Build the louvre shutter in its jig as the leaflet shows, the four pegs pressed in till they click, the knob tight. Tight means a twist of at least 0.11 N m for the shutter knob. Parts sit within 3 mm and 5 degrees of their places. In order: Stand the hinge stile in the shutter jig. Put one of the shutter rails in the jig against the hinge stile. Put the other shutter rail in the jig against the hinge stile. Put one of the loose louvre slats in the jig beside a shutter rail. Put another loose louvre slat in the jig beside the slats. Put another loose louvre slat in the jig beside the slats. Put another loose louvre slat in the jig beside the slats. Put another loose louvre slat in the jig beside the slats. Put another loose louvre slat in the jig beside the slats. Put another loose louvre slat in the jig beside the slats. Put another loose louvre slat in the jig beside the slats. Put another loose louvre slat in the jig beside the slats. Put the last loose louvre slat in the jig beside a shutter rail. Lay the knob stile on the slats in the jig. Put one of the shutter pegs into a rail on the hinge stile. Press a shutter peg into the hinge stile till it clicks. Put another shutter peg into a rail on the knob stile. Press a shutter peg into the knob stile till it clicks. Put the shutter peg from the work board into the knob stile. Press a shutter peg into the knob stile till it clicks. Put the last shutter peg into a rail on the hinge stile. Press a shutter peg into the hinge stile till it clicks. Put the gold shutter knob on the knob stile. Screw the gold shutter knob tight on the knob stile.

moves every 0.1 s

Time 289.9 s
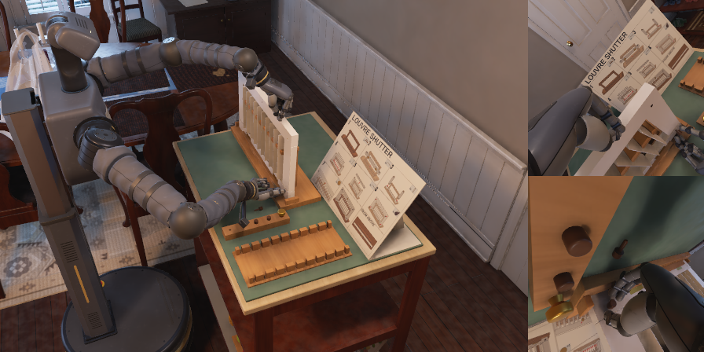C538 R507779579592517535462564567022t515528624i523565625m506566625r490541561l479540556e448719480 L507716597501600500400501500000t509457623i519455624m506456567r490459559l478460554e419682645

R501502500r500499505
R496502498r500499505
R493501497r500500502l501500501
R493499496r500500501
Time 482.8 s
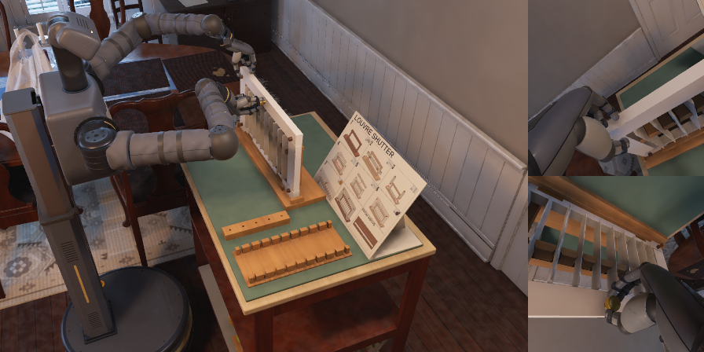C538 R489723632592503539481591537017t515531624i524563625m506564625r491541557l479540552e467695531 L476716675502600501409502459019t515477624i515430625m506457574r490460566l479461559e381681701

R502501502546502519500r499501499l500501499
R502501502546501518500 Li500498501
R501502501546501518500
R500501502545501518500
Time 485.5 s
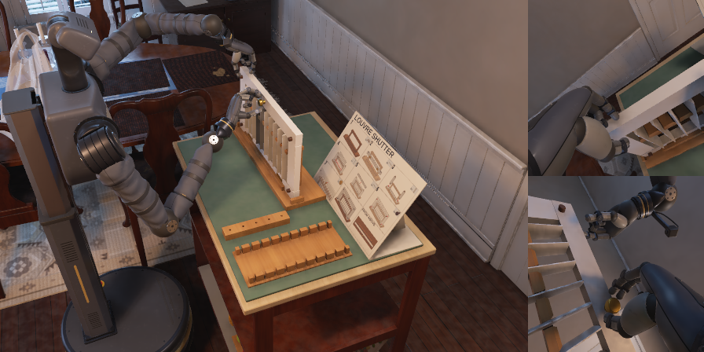C538 R489723632592504539477425562029t514525624i524569625m506569625r490541560l478540554e415776537 L475716675502600501409502460019t515477624i515430625m506457575r490460566l479461559e381681701

R501500501467499486500r500499503l501498503e577457445 Li499498501
R501502501460499484500r500500502l501498503
R502502501457498483500r500500502
R503502500456498483500r500500502 Li500498501
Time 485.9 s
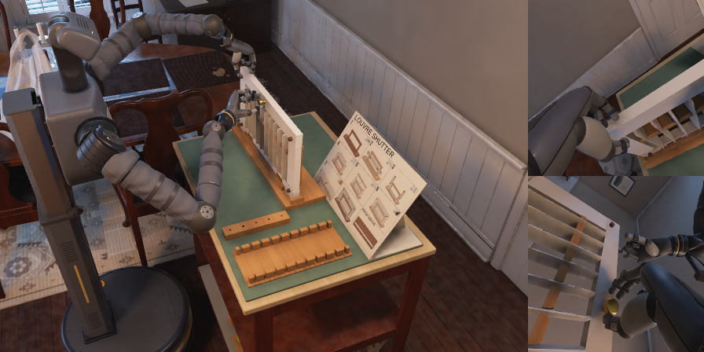C538 R489723633592503538463480591030t515524624i524569625m506569625r490541563l479538557e449751517 L476716675502600501409502459019t515477624i515430625m506457574r490460566l479461559e381681701

R503502500455498484500r500500502l500500501
R502501500454498483500r500500502l500500501
R502500501454498483500r500500502l500500502
R501500502454498483500
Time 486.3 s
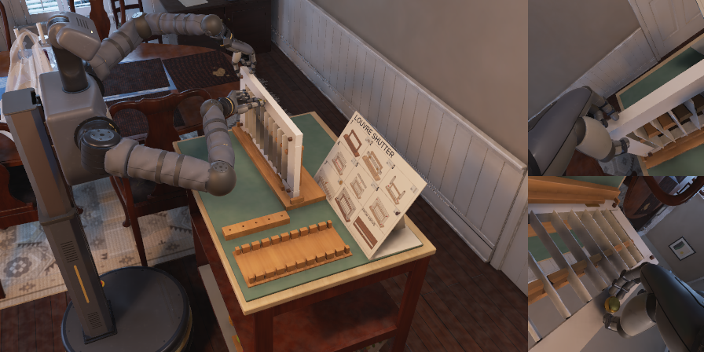C538 R489723632592503538466550579030t515524624i524569625m506569625r490541565l478538558e465715517 L476716675502600501409503459019t515477624i515430626m506457574r490460566l479461559e381681701

R501500502454498483500e509442533
R501500502454498483500l500501501
R501500502453498483500 Li500498500
R500500502453498482500
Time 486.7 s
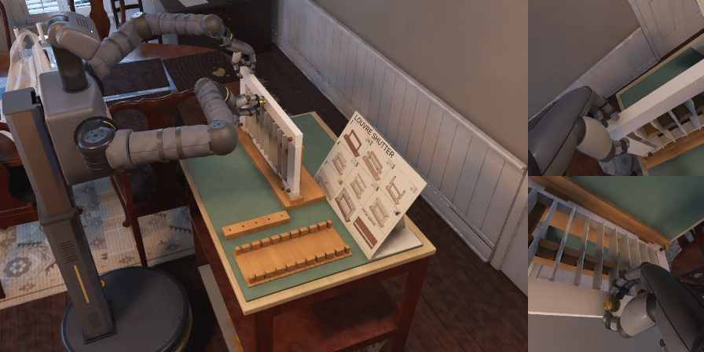C538 R489723632592503539486596526030t515524624i524569625m506569625r490541566l478539560e467692532 L476716675502600501409502459019t515477624i515430625m506457574r490460566l479461559e381681701

R500500503454498482500
R501501503455499482500
R501501503455499482500
R500501503454498482500
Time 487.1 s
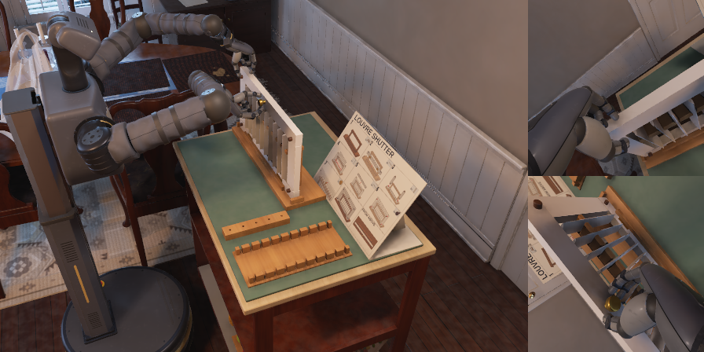C538 R489723632592503539515590459030t515524624i524569625m506569625r490541566l478539560e461679553 L476716675502600501409502459019t515477624i515430625m506457575r490460566l479461559e381681701

R500502503455498483500
R500502503470499488500
R500502503488500495500
R501502502
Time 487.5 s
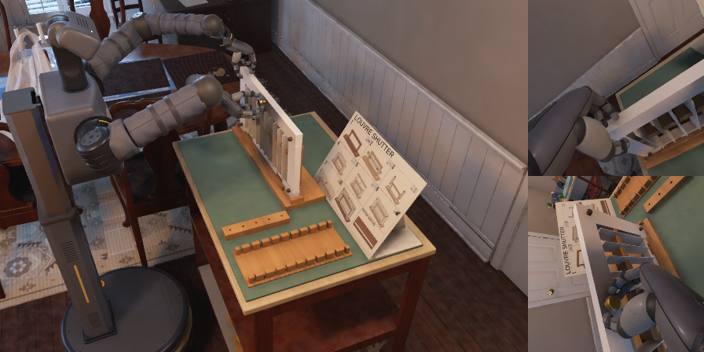C538 R489723632592503539528566431030t515524624i524569625m506569625r490541566l478539560e455675565 L476716675502600501409502460019t515477624i515430625m506457575r490460566l479461559e381681701

hold
R501502502501500501500
R501501502
Rt500504500i500495500m500496500
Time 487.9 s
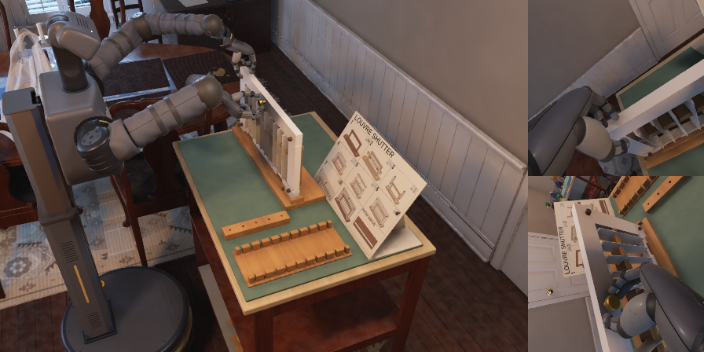C538 R489723632592503539527567431030t515524624i524569625m506569625r490541566l478539560e455676565 L476716675502600501409502459019t515477624i515430625m506457575r490460566l479461559e381681701

Li500499501
Rt500504500i500495500m500496500
Rt500504500i499500500m500501500
Rm500501500
Rt500503500
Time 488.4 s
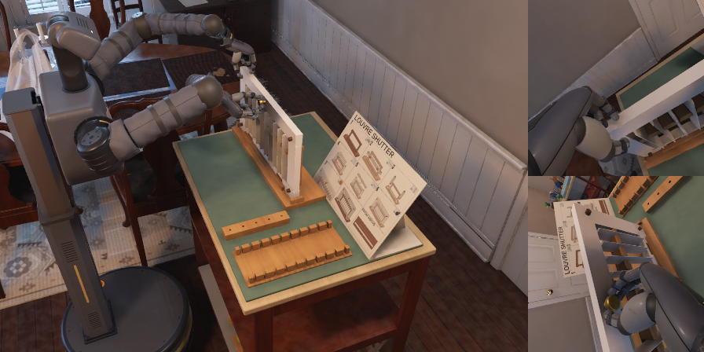C538 R489723632592503539527567431021t515530624i523567626m506567625r490541566l478539560e455676565 L476716675502600501409502459019t515477624i515430625m506457574r490460566l479461559e381681701

Rt500501500i500497500m500499500
Rt501507498i500494498m500496498r500500499l501500498
Rt501509497i499493498m500494498r500500497
Rt501511497i499493498m500494498l501501497
R502501501507500503500t501513496i499492498m500494498r500500497
R502502501524501510500t501514496i499491498m500494498r500500497l501500498e511504478
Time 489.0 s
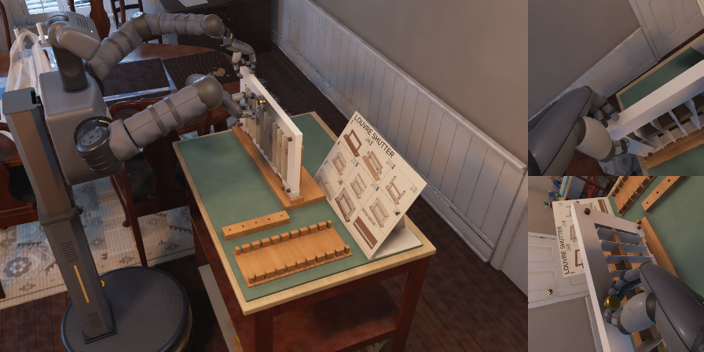C538 R489723632592503539526570434018t515532624i524565625m506565625r490541563l479540557e455676564 L476716675502600501409503459018t515477624i515430625m506457574r490460566l479461559e381681701

R502502501539502516500m500493498l500500498
R502501501545502519500r500500497l500500498
R502501501546501519500t502517494i498490497m499492497l500500498
R502502501546501519500t502519493i498489497m499492497r500501497l500501498 Li501498501
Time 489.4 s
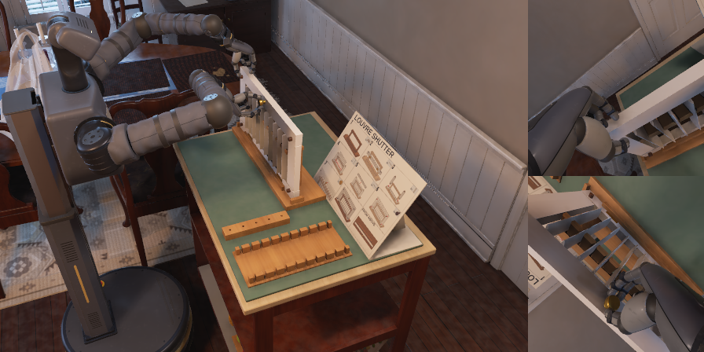C538 R489723632592503538501599489017t515532624i524564625m506564625r490541559l479540554e463682547 L476716675502600501409503459019t515477624i515430626m506457574r490460566l479461559e381681701

R501502501546502519500t503522492i498488496m499491496l500501498e511529453
R501502501546502518500r500501498l500501498
R502502502546501518500m500492497l500501498
R502502502546501518500r499501499
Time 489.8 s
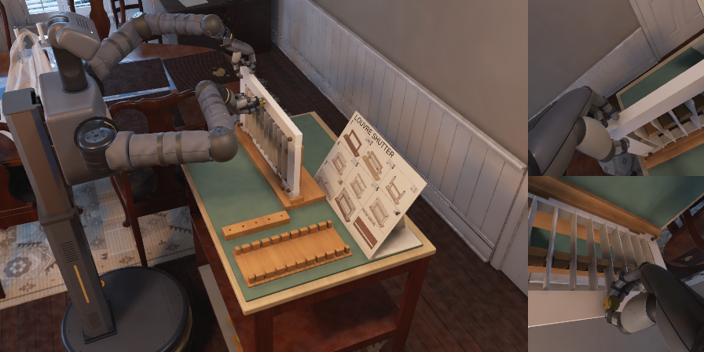C538 R489723632593504538475580554016t515532624i525564625m506563624r490542557l478541552e467698527 L475716675502600501409503459019t515477624i515429626m506457574r490460566l479461559e381681701

R501502502546501518500 Li500499500
R501502502546501518500
R501502503546501518500
R500502503545501517500
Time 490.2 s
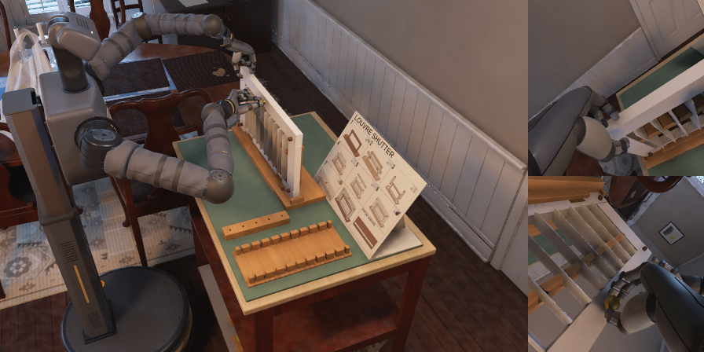C538 R489723632592505538462519591016t515532624i525563625m506563624r490542557l478542551e462724515 L476716675502600501409502459019t515477624i515430625m506457574r490460566l479461559e381681701

R499502504544501517500
R499501504544501517500
R500501504543502516500
R500501504540502515500
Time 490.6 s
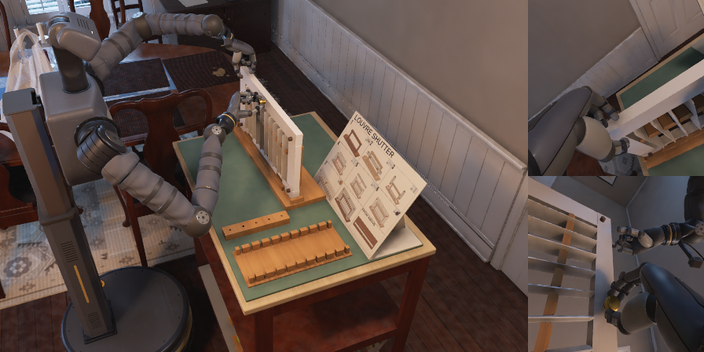C538 R489723632592505539468451581016t515531624i525563625m506562624r490542557l478542551e441760520 L476716675502600501409502459019t515477624i515430625m506457574r490460566l479461559e381681701

R500501503538502514500e413559561
R500502503528502511500
R500502503513502505500
hold
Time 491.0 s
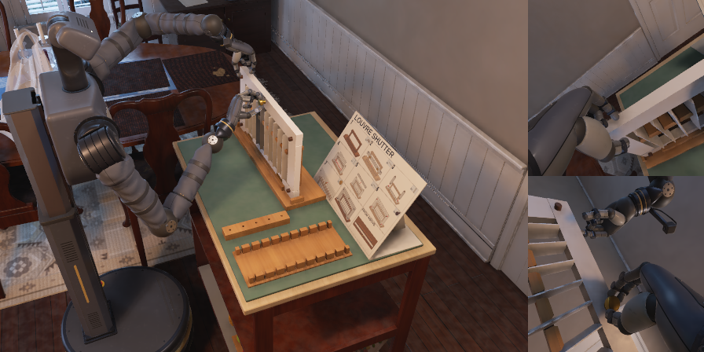C538 R489723632592505539481419556016t514532624i525563625m506563624r490542557l478542551e413777539 L475716675502600501409502459019t515477624i515430625m506457574r490460566l479461559e381681701

hold
hold
Rt505523491i497489496r500501499
Rt504518494i498492497m500495498
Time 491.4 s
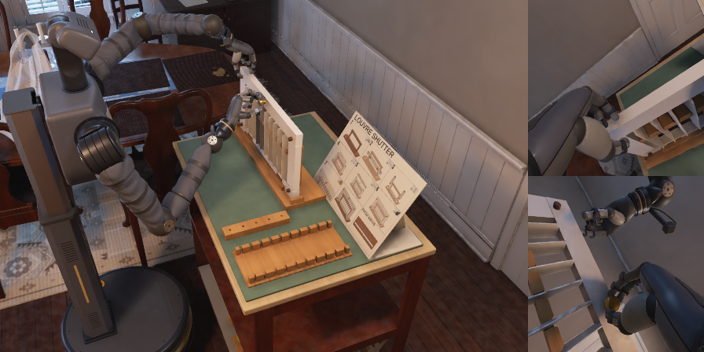C538 R489723632592504538481419556016t514532624i524563625m506563624r490542556l478542551e412777540 L476716675502600501409502459019t515477624i515430625m506457575r490460566l479461559e381681701

Rt501506498i499497499m500498499r500500499
Rt500499500i501500500m500501500r500499500
Rt500498500i500502500m500502500
Rt500497500i500503500m500503500 Li500499501
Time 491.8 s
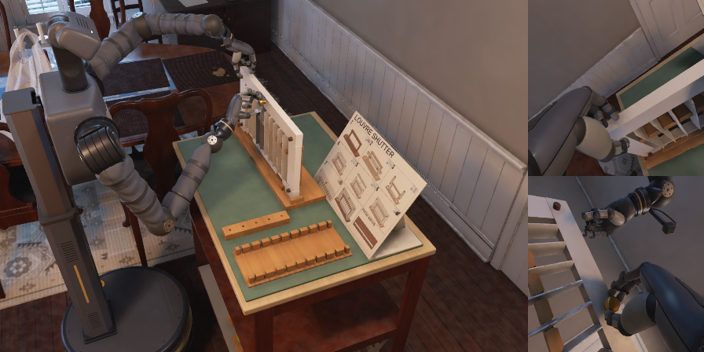C538 R489723632592504539481419556020t514529624i525564625m506564624r490542556l478542551e412777540 L476716675502600501409502459019t515477624i515430625m506457575r490460566l479461559e381681701

Rt500497500i500505500m500504500
Ri500503500
Rm500501500
R501501501498500500500t501498500i500501500m500501500r500500503l500499501
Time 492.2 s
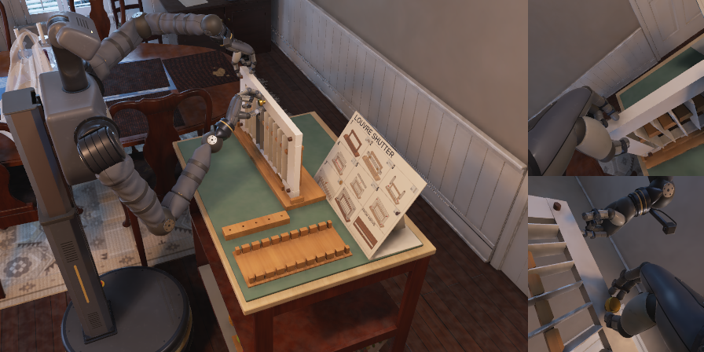C538 R489723632592504539481419556027t514526624i524568625m506568624r490542556l478542551e412777540 L476716675502600501409503459018t515477624i515430626m506457574r490460566l479461559e381681701

R501500501486499495500r500499503l501498505e541485468
R502500501473498489500i499501500m501501501r500499507l500499504e570466447
R503501500465498486500l500499503
R502501500461498484500r500499504l500500502e578428453
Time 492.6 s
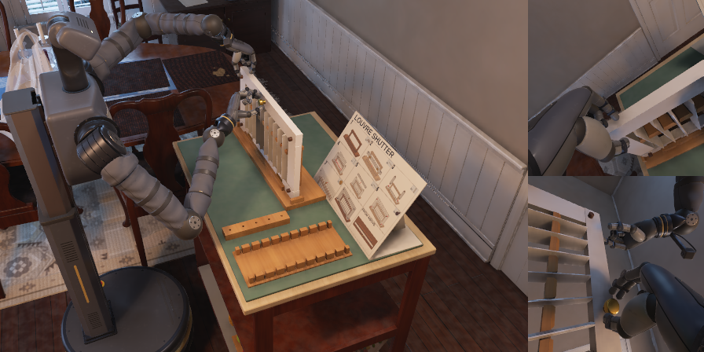C538 R489723633592504539468452582030t515524624i524569625m506569625r490541563l478540555e437764523 L476716675502600501409503459018t515477624i515430626m506457574r490460566l479461559e381681701

R502502500457498483500r500500502e566420468
R502502501455498483500r500500502l501500502 Li500498501
R502501501455498484500r500500502
R503501500455498483500l500500502 Li500498500
